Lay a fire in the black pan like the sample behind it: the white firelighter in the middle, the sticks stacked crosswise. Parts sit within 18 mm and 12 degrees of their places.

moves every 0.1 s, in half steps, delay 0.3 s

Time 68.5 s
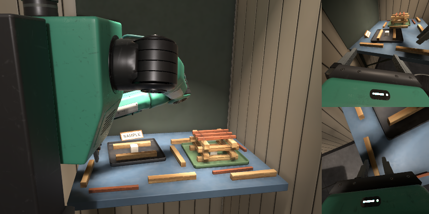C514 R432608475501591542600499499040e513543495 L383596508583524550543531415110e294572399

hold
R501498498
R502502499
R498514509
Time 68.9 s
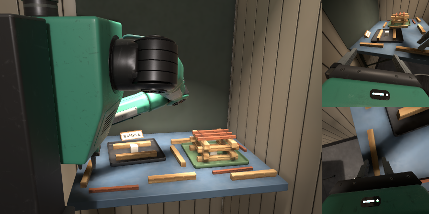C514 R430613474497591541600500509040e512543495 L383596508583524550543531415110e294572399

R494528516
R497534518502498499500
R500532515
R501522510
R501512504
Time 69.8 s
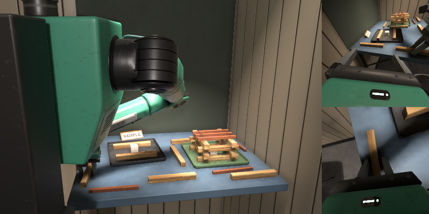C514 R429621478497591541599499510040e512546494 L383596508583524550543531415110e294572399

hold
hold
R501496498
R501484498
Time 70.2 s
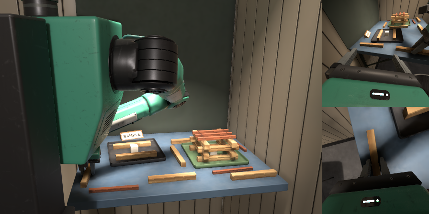C514 R429621478497591541599499510022e512546494 L383596508583524550543531415110e294572399

R502470499
R506458507
R511454516500498500500
R515462523500496500500
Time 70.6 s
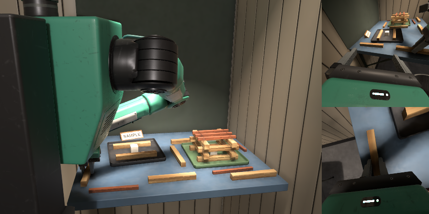C514 R429619478497591541599499510021e512545494 L383596508583524550543531415110e294572399

R516474527
R511486518
hold
hold
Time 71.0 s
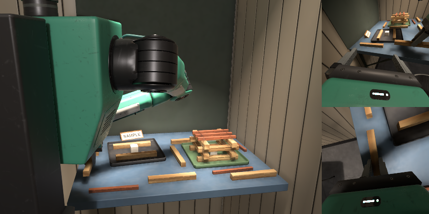C514 R431612482496591541599499512021e515539495 L383596508583524550543531415110e294572399

hold
hold
R513492517500498500500
R526486541500496500500
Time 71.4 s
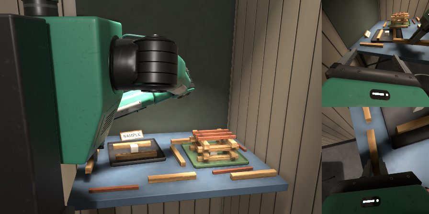C514 R432610484496591541599499512021e517537496 L383596508583524550543531415110e294572398

R539482566500494500500
R547482580500492500500
R552484589501492502500
R555488593501492502500
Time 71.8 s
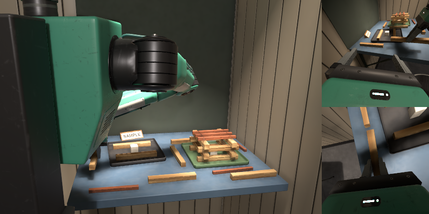C514 R435609489495591541599499514021e521534495 L383596508583524550543531415110e294572399

R555492593500492500500
R554496591500492500500
R547508580500492500500
R539520566500494500500
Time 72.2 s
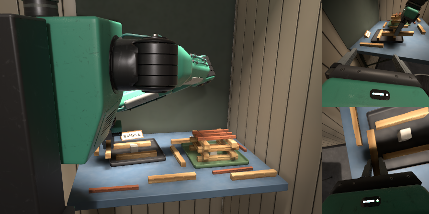C514 R446606508492591540598500520021e535525492 L383596508583524550543531415110e294572398

R523532539502496499500
R510538514
R504532499
R501520498
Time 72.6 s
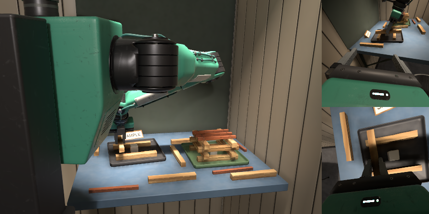C514 R454609524491592539597500524021e543520489 L383596508583524550543531415110e294572398

hold
R501502496
hold
hold
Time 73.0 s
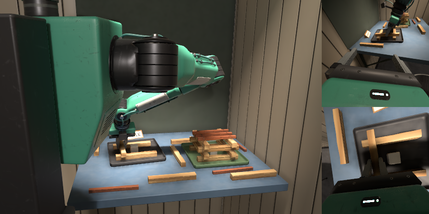C514 R455615525491591540597499525021e543524489 L383596508583524550543531415110e294572398

R501500498
R501500498498500501519
R501498498
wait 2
R501496496
R502482493
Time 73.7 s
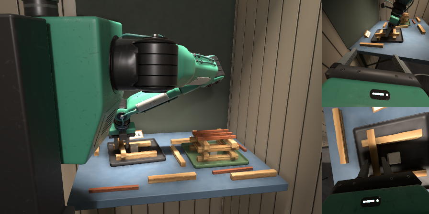C514 R455615525490592539597500525040e543524489 L383596508583524550543531415110e294573398

R500464492
R485454498502500499500
R464454504502502501500
R438468515502504501500
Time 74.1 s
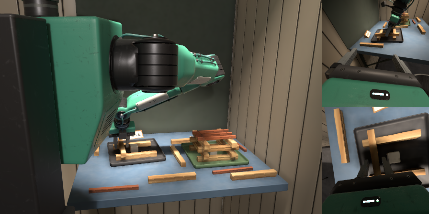C514 R455613524490592539597500525040e543524489 L383596508583524550543531415110e294572398

R418482527504504501500
R410496533504504499500
R412504535502504501500
R425518535502504501500
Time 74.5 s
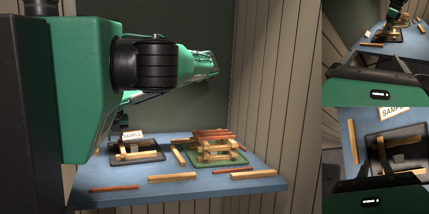C514 R446605526491591541597500523040e538520491 L383596508583524550543531415110e294572398

R439528535504504501500
R460534530
R479534522502502501500
R494522514
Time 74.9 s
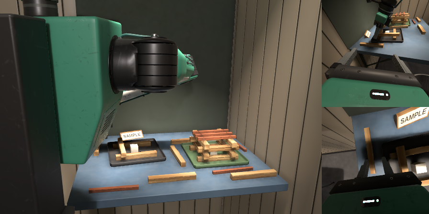C514 R428608534492590543598499520040e521524497 L383596508583524550543531415110e294572398

hold
hold
hold
hold
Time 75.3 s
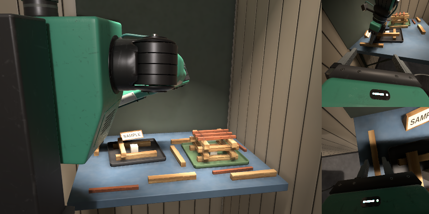C514 R424614539492590544598499519040e513529498 L383596508583524550543531415110e294572398

R500512506
R497524513502500499500
R498530515
R499524511
R502516506
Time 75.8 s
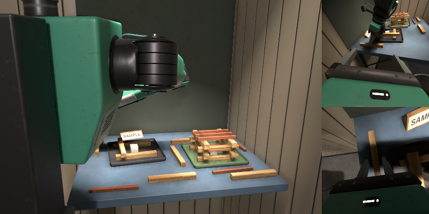C514 R423615540492589544598499519040e512529498 L383596508583524550543531415110e294572398

R501508504
hold
hold
R501498498500502500460
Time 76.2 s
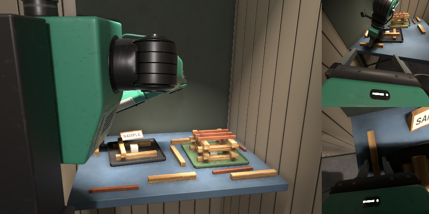C514 R423620542492589545598499519040e510533498 L383596508583524550543531415110e294572398

hold
hold
hold
R501496498
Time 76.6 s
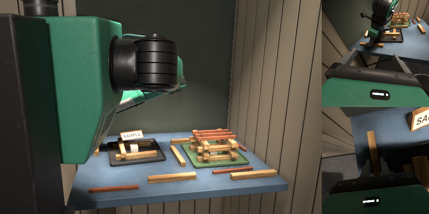C514 R423620543493589545598499518021e510533498 L383596508583524550543531415110e294572398

R501484498
R504468499
R508450498
R515442496500498500500
R523448494
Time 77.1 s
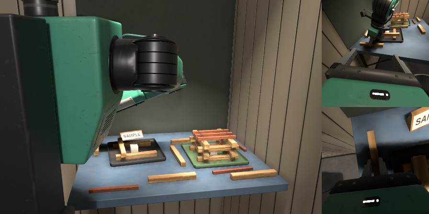C514 R423619542493589545598499518021e510533498 L383596508583524550543531415110e294572398

R528462494
R520480497
hold
hold
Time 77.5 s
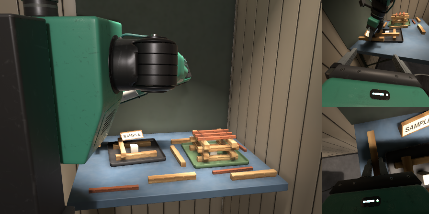C514 R426609542492589544598499519021e514526499 L383596508583524550543531415110e294572398

R501498498
R505496496
R525488493
R549478491501498502500
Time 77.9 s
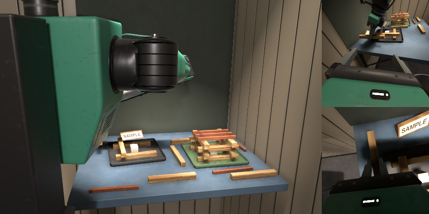C514 R427607542492589544598499519021e517524498 L383596508583524550543531415110e294572398

R575470487
R595470484500496500500
R607476481
R611480480500496500500
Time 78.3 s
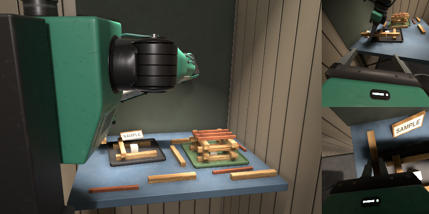C514 R434604541492589545598499520021e522522497 L383596508583524550543531415110e294572398

R613486479
R613494481500498500500
R613506481500498500500e585486441
R607520483500496500500
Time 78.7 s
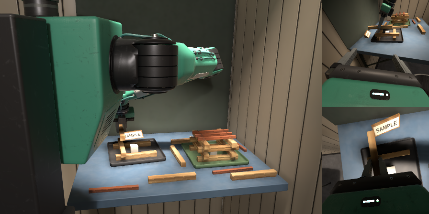C514 R456600537490589544598500522021e542517490 L383596508583524550543531415110e294572398

R585538485
R559554488
R531556493
R512548499
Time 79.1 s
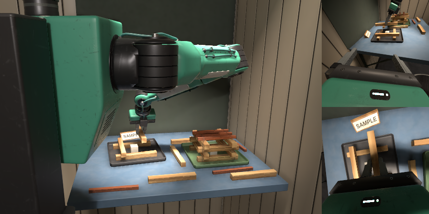C514 R478602534489589544597500524021e561514478 L383596508583524550543531415110e294572398

R501534498
R499520496
R499508498
hold
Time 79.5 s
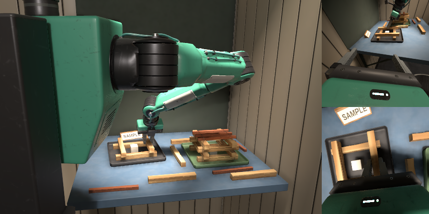C514 R484613533489589544597500524021e565520473 L383596508583524550543531415110e294572398

hold
hold
R501504498
R501500498500498500519
hold
